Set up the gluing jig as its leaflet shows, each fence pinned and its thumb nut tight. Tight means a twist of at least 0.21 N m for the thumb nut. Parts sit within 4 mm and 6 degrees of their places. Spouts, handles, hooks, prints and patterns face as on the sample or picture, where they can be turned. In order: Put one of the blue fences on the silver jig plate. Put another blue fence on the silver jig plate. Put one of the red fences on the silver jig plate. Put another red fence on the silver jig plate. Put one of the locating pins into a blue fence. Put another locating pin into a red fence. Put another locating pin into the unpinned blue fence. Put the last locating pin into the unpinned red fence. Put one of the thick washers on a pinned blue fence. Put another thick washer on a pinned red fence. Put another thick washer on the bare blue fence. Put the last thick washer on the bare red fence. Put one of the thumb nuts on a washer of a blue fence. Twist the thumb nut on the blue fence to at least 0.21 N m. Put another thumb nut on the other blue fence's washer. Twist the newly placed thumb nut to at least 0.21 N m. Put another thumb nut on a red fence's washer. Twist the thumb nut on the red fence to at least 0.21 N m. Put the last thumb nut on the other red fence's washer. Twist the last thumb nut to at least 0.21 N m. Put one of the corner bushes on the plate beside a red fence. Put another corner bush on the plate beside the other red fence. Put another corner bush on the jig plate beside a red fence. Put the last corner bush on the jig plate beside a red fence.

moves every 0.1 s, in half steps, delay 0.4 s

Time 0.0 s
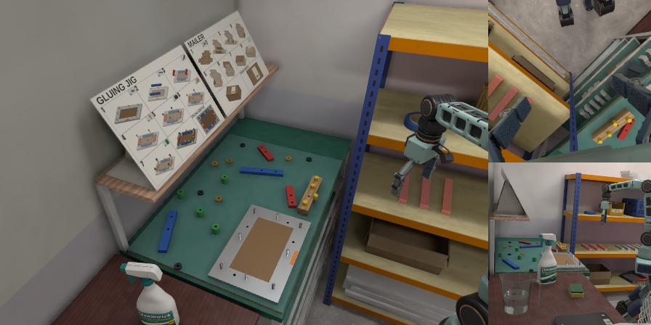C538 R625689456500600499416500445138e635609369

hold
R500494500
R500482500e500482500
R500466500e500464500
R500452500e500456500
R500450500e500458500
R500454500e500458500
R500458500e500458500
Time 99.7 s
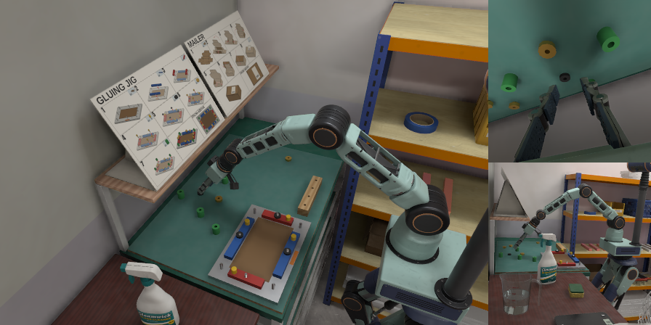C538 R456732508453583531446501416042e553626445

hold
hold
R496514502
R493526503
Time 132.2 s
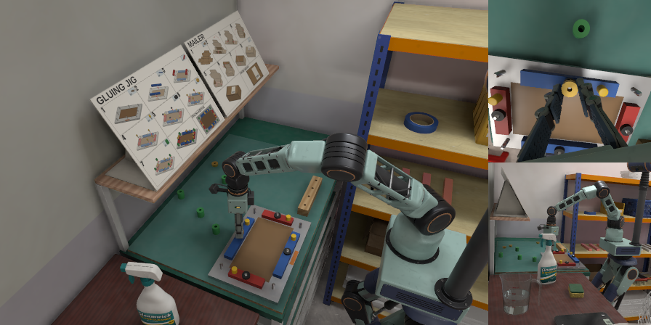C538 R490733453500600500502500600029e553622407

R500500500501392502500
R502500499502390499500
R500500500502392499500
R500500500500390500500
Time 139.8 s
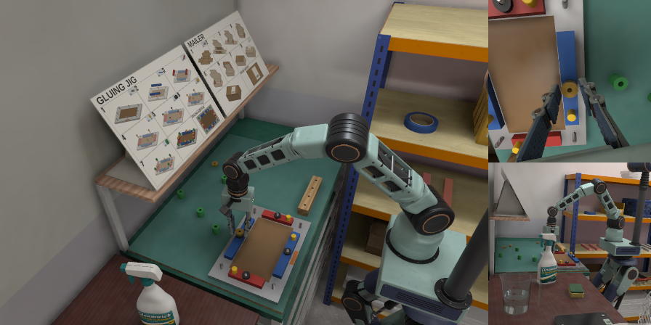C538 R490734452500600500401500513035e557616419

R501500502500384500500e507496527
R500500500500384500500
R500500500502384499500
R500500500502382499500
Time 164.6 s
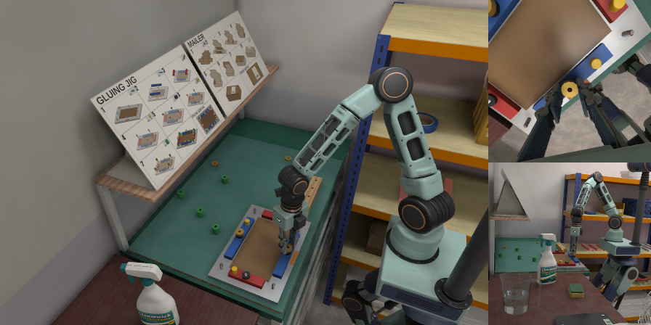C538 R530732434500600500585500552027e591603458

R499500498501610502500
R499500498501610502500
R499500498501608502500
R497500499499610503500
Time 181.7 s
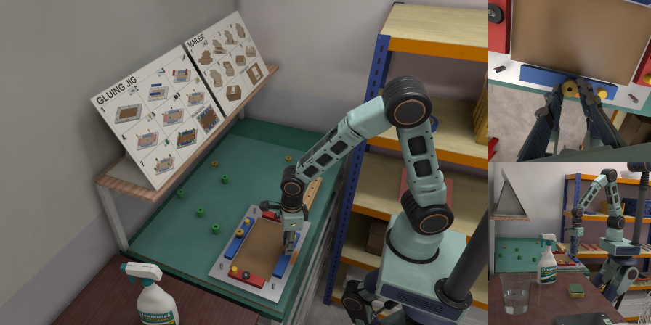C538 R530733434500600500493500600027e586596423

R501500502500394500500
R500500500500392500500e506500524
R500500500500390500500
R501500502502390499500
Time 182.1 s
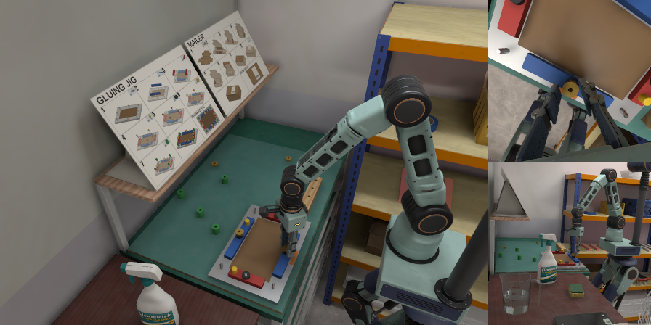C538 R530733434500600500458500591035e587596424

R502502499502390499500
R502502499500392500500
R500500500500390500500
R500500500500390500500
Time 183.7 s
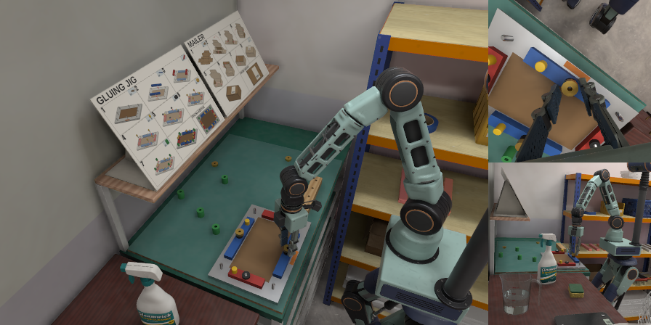C538 R530733434500600500555500416035e589598442

R499500498500406500500
R500500500500424500500
R500500500500458500500
R500500500500486500500
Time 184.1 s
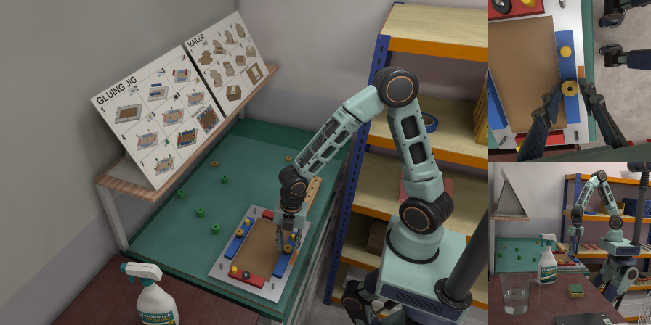C538 R530733434500600500599500484035e590600449

R500500500
hold
hold
hold
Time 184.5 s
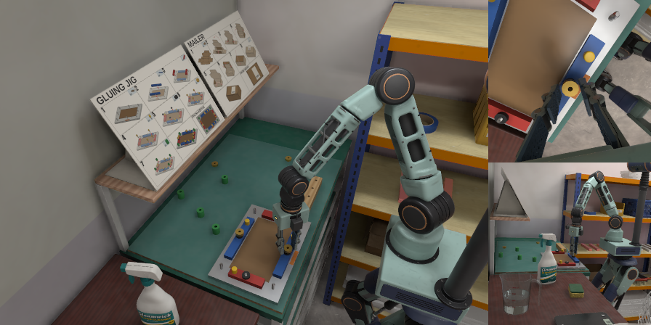C538 R530733433500600500593500537035e590602455

hold
R500502500
hold
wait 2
R500500500500526500465
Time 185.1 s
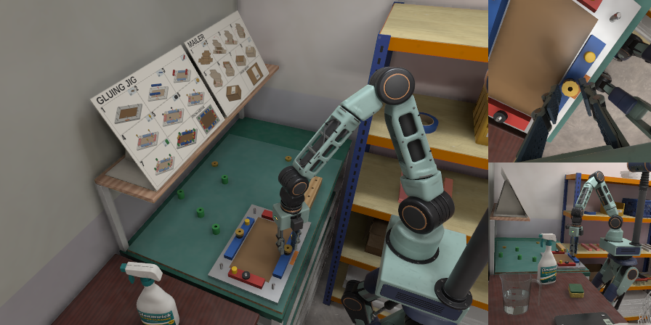C538 R530733433500600500592500538035e590602455

R500500500500554500500
R500500500500578500500
R499500498499598503500
R499500498499606503500
R499500498500608500500
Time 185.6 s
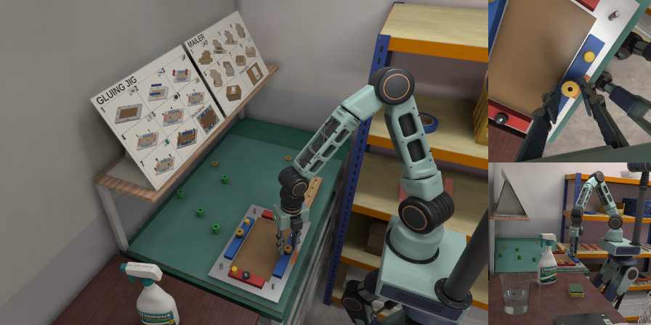C538 R530733434500600500595500531035e590601454

R499500498500608500500
R499500498498608501500e499494477
R499500498499610503500
R499500498499608503500
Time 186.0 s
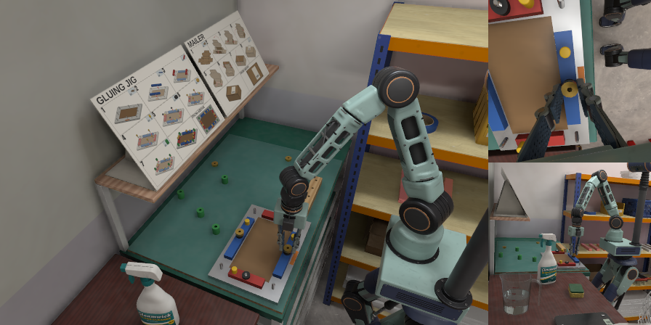C538 R530733434500600500593500463027e589599447

R499500498498610501500
R497500499498612501500
R497500499498610501500
R497500499498608501500
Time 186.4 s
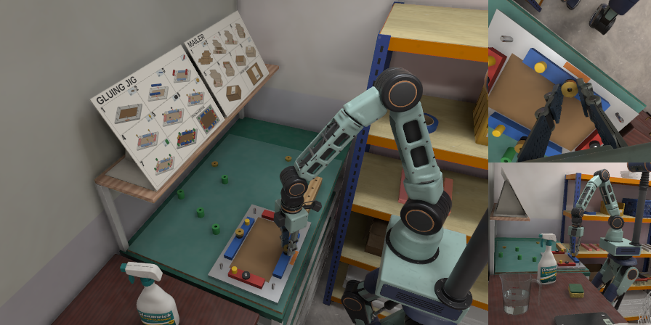C538 R530733434500600500536500407027e589597441

R497498499498608501500
R497498499499610503500
R499498498499610503500
R497498499499610503500
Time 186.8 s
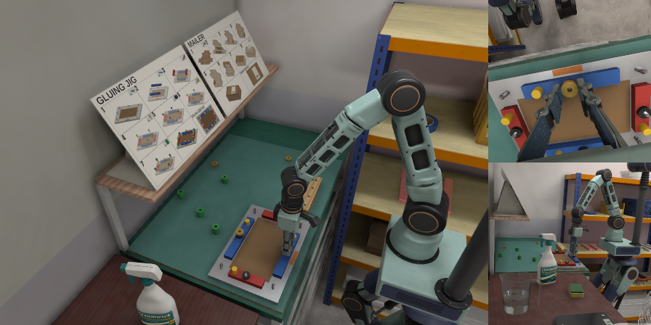C538 R530734434500600500456500410027e588597435

R498498501498610501500
R498500501498610501500
R498500501500612500500
R500500500500612500500
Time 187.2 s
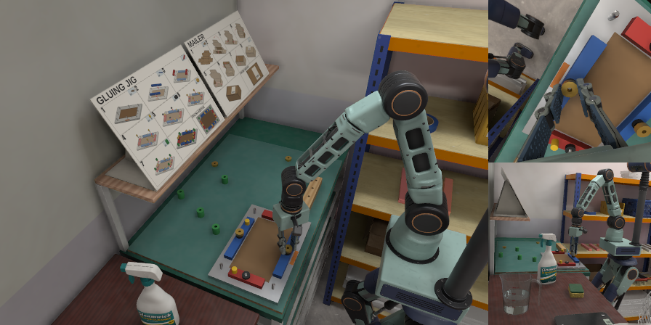C538 R530734434500600500404500472027e587596431

R500500500500612500500e501500487
R500500500500606500500
R500500500500594500500
R500500500500576500500
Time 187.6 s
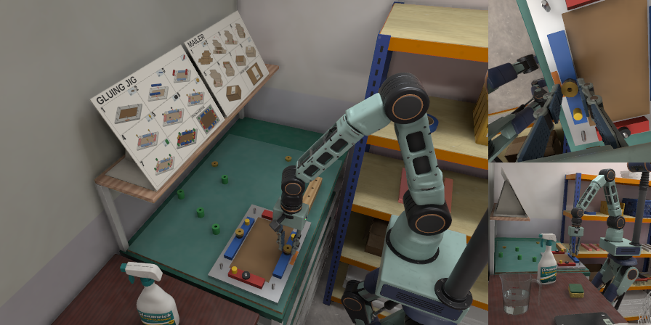C538 R530734434500600500414500550030e587596427

R502500499500544500500
hold
R502500499500502500500
hold
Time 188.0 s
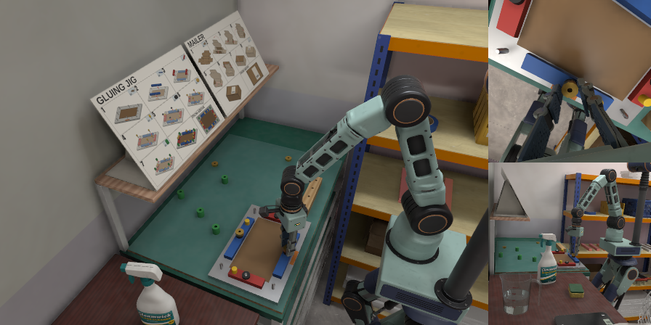C538 R530733434500600500474500596030e586596424

R500500500500500500517
hold
R500500500
hold
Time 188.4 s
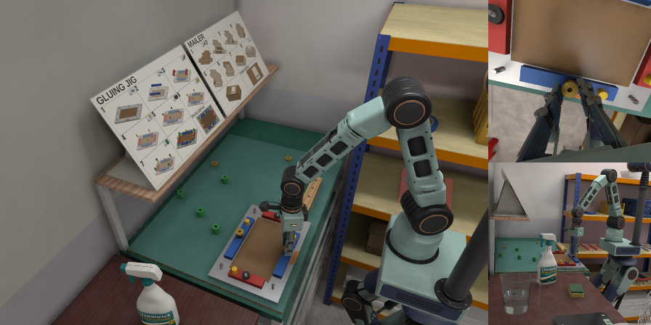C538 R530733434500600500493500600028e587596423

hold
hold
R502480504500498500500
R502462514500492500500
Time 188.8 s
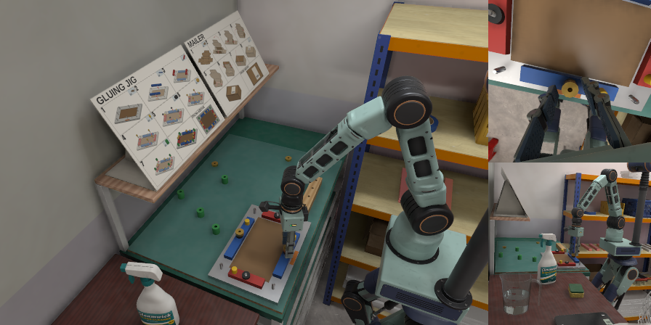C538 R530733434500600500493500600046e587596423

R505466552500476500500
R509484592500458500500
R510496613500446500500
R513504621502442499500
R515508624502440499500
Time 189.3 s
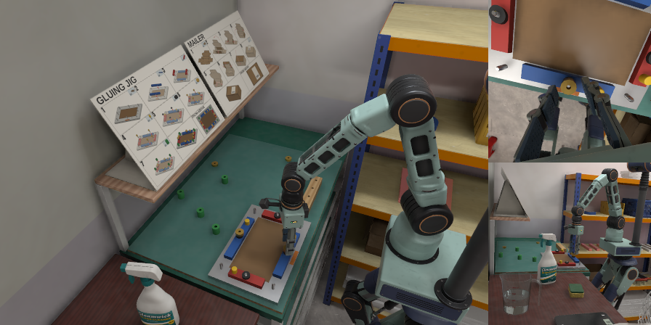C538 R530729435499600500490500600046e590595423

R515508624502440499500
R513506621502442499500
R513506621502440499500e489520566
R513506625503440501500e494522572
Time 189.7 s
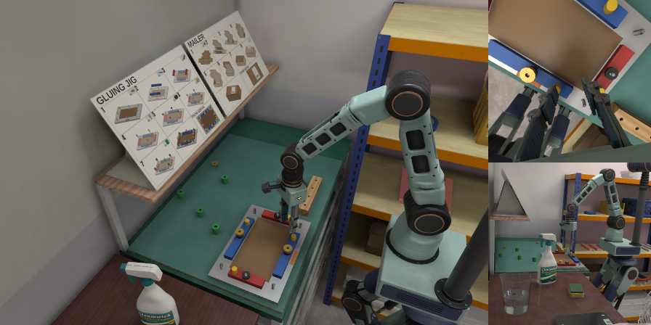C538 R532728458499600500455500590046e590596431

R514506623503442501500
R513506621503440501500
R512508623502440499500
R514508623502442499500
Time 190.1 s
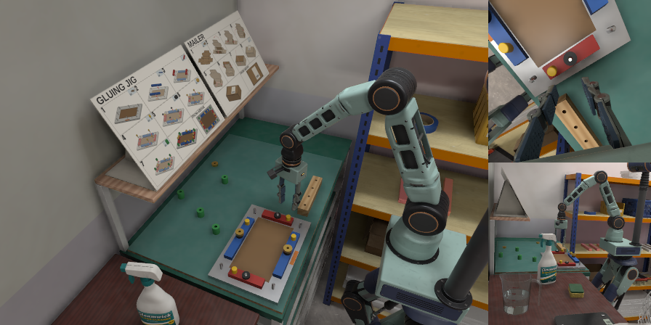C538 R535729485500600499421501561046e586600444

R513506621503440501500
R513506621503442501500
R513506621502442499500
R512506623500440500500
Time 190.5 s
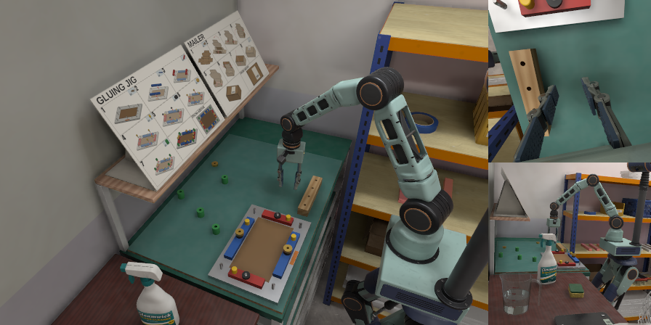C538 R538731512500600499402500521046e585607461

R514506623501442502500
R513508616503446501500
R510510603503450501500
R506514574503464501500
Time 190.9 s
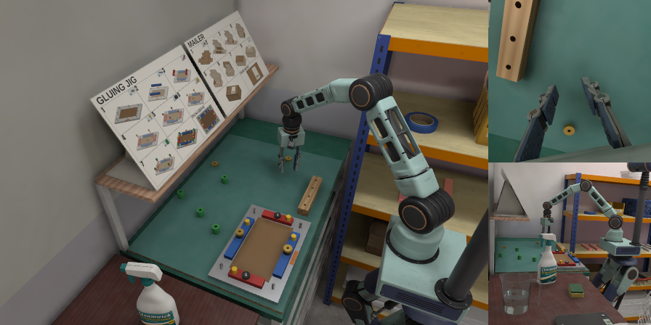C538 R540732538500600499403500477046e586618477

R504516544503478501500
R500510520
hold
hold
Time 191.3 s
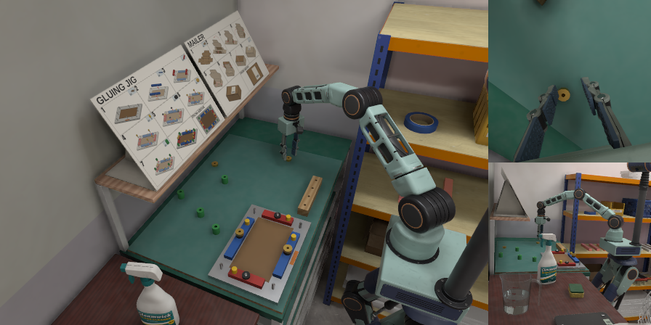C538 R543734563500600499420499440046e587636493

hold
hold
R500518500
R500534500
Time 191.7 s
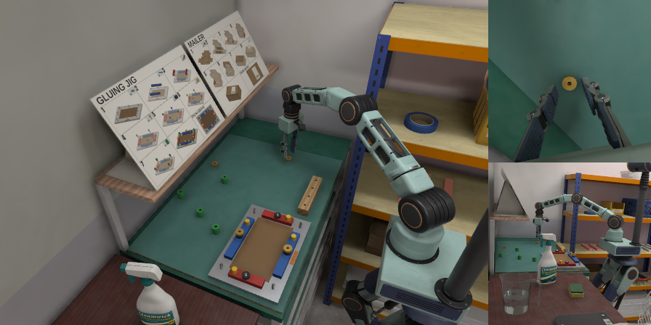C538 R543737569500600499426499432046e587643496

R498538501
R498528501
R500518500
hold
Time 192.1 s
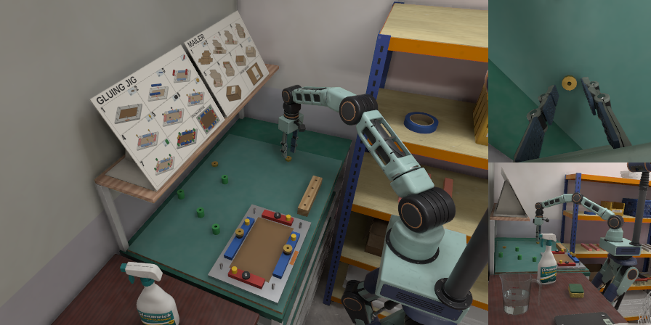C538 R543738569500600500426500433046e587643496

hold
hold
R500500500500500500460
R500500500500500500460
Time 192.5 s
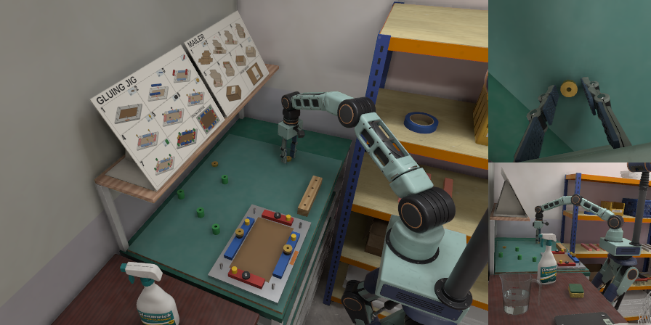C538 R543744569500600500426500433046e586645497

R500500500500500500460
R500500500500500500464
hold
hold
hold
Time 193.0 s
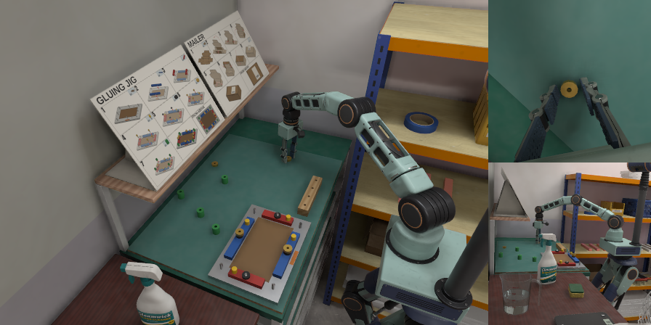C538 R543744569500600500426500433036e586645497

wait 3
R498484490500490500500
R494470476500476500500
R489468450502454499500e516444478
R485476426500430500500
R483482411499418498500
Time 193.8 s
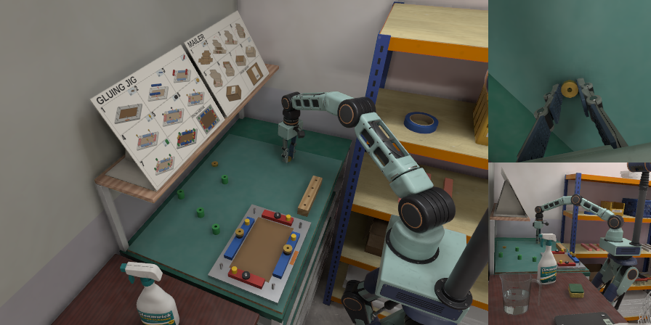C538 R543744569500600500426500433029e586645497

R481486410499414498500
R479488407497412499500
R481488406497412499500
R482488409499414498500
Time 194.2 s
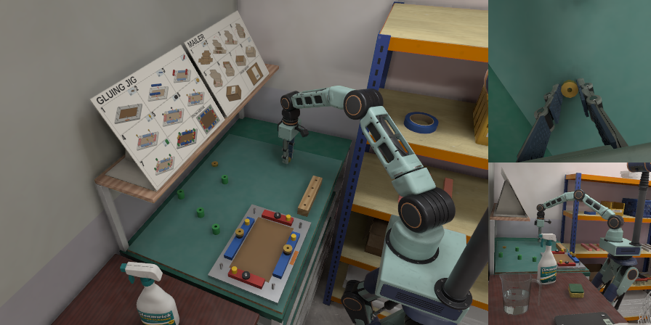C538 R541739559500600501453500412029e590634493

R480488408499412498500
R480488408498412501500
R480488408497414499500e521474482
R481488410499414498500
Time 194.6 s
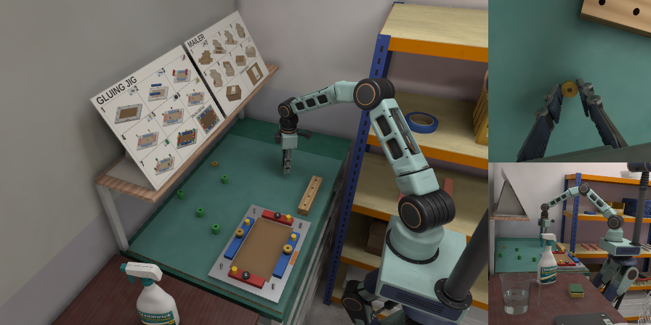C538 R537736539500600500516500401029e593622485

R480490408499412498500
R482490408497412499500
R482488408497412499500
R480488408498414501500
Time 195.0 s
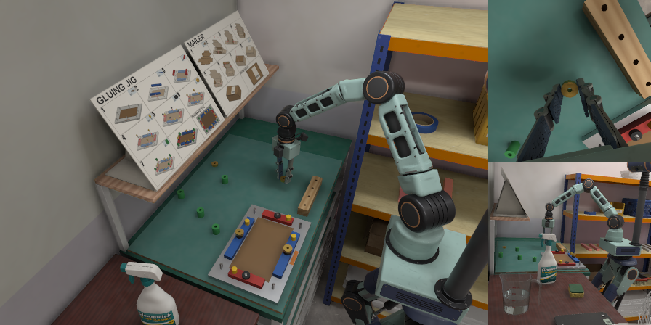C538 R533733519500600501573501432029e597615480

R480488408500414500500
R482490414499418498500
R483496420497424499500
R487504440497444499500
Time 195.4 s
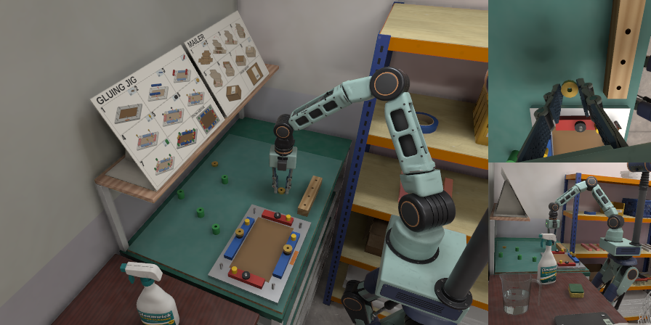C538 R529731498500600500600500492029e599611475

R493510464498464501500
R496508482498482501500
hold
hold
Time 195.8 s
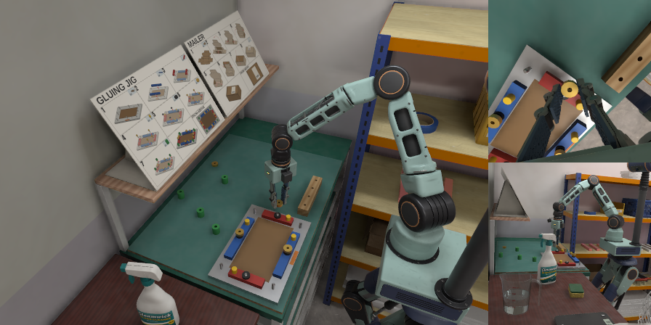C538 R525729479500600500585500552029e598609473

hold
R501508502
R499514503e495508509
R499516503e495510509
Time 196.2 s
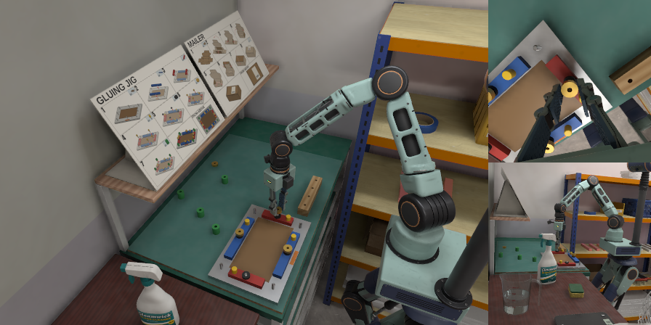C538 R524730474500600500575500566029e597610473

R500512500e496506506
R502506499502500499500e496502502
hold
hold
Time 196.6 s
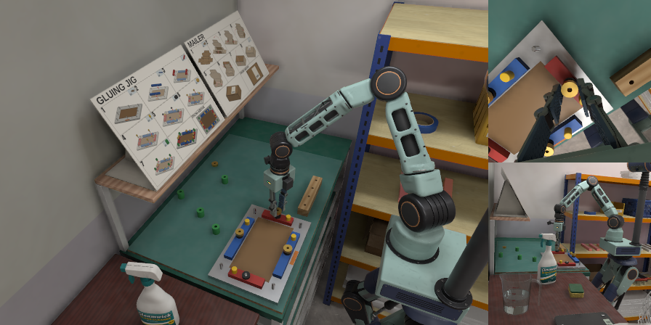C538 R524732475500600499575500566029e597611474

R502504499500528500500
R502504499500560500500
R502504499500586500500
R500504500500602500500
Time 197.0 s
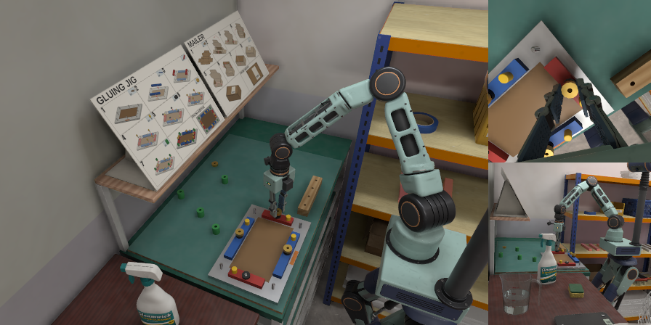C538 R524733475500600500575500566027e596611475

R499504498500612500500
R499504498501618502500
R499504498501616502500
R499502498501616502500
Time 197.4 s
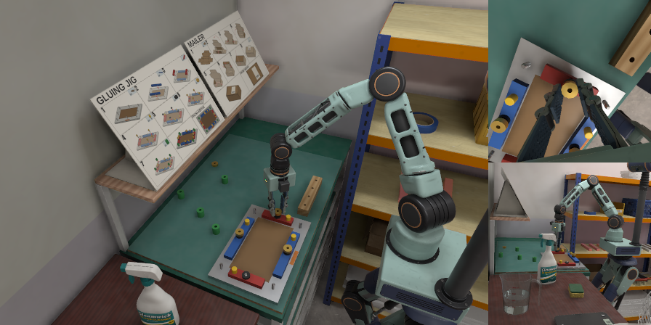C538 R524733475500600500597500524027e594609471

R497502499501618502500
R497502499501618502500
R497502499501618502500
R497502499501616502500
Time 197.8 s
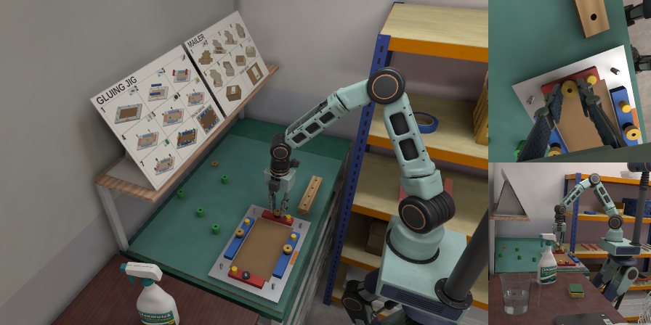C538 R525733475500600500581500442027e591605463

R496502502501616502500
R496502502501618502500
R496502502502616504500e490496478
R496502502502616504500
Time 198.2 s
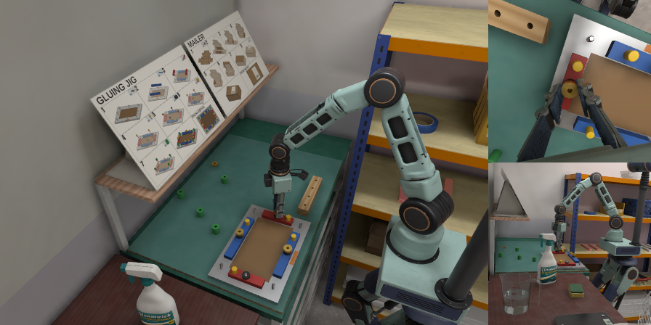C538 R525733475501600500507500400027e587603456

R497502503501614502500
R497502503501614502500
R497502503501616502500
R499502503501616502500
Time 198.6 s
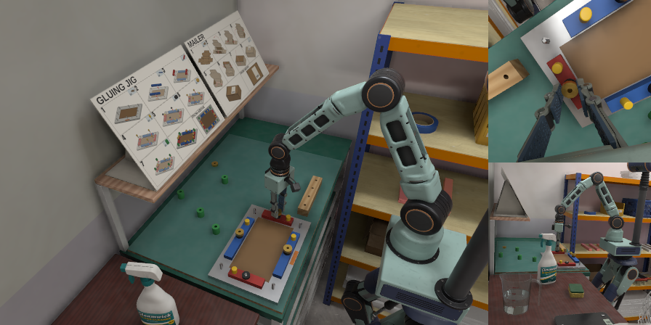C538 R525733474500600500428500430027e584602451

R500502504501618502500
R500502504501618502500
R500502504501618502500
R502502504500618500500
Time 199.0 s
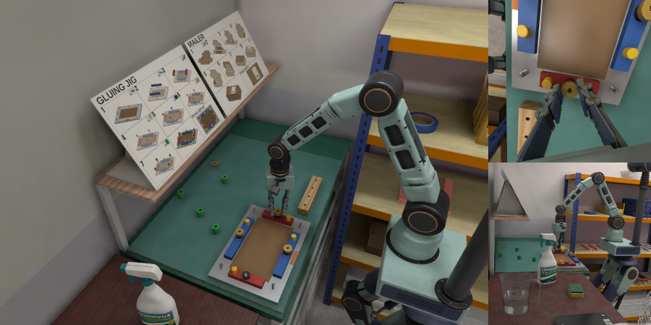C538 R525733474501600500400501508027e581602445

R502502504500616500500
R501502502500612500500
R501502502500598500500
R501502502500580500500
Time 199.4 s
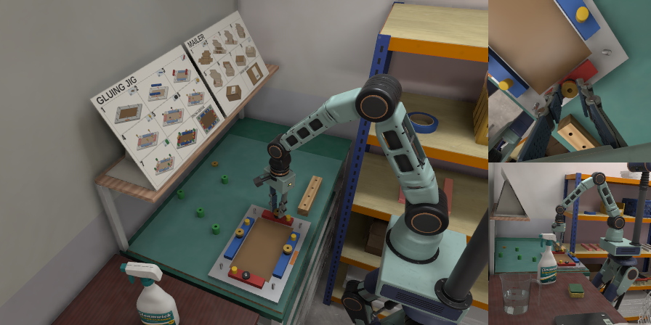C538 R524733475500600500443500582027e578602440

R503502501500546500500
hold
R503502501500502500500
hold
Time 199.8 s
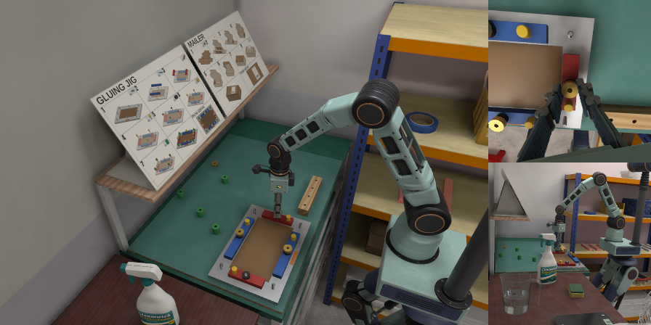C538 R524733475500600500516500599027e575603434

R503502501500496500510
R503500501500474500508
R503498501500448500500e512496519
R503496501500422500500
R503494501500402500500
